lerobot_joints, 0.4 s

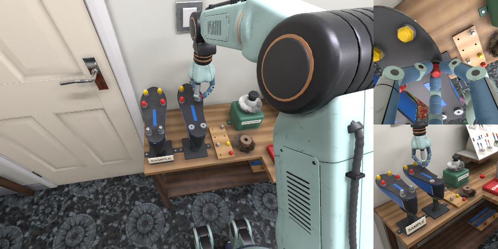R joints -8 22 77 -2 69 158, 532 69 203, 0 0 -100, -86 -51 0, 12, tips 0 -14 146, 12 7 146, -13 7 146. Torso joints 164. Base. Head -9 52. Camera 54 198 647, 61 -10 -79, -16 -99 0
{"j1.pos": -7.6, "j2.pos": 22.4, "j3.pos": 77.3, "j4.pos": -1.8, "j5.pos": 69.3, "j6.pos": 157.5, "grip.pos": 9, "thumb_x.pos": 0.0, "thumb_y.pos": -13.5, "thumb_z.pos": 146.1, "index_x.pos": 12.1, "index_y.pos": 7.3, "index_z.pos": 145.9, "middle_x.pos": -13.1, "middle_y.pos": 6.9, "middle_z.pos": 146.4, "t1.pos": 163.6, "forward.pos": 0.0, "left.pos": 0.0, "turn_left.pos": 0.0, "pan.pos": -9.2, "tilt.pos": 52.0}

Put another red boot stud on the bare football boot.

{"j1.pos": -7.7, "j2.pos": 22.3, "j3.pos": 77.8, "j4.pos": -2.1, "j5.pos": 68.8, "j6.pos": 134.7, "grip.pos": 14, "thumb_x.pos": 0.0, "thumb_y.pos": -17.8, "thumb_z.pos": 146.3, "index_x.pos": 14.6, "index_y.pos": 8.8, "index_z.pos": 145.9, "middle_x.pos": -16.7, "middle_y.pos": 8.9, "middle_z.pos": 146.5, "t1.pos": 163.5, "forward.pos": 0.1, "left.pos": -0.1, "turn_left.pos": 0.0, "pan.pos": -9.2, "tilt.pos": 52.0}
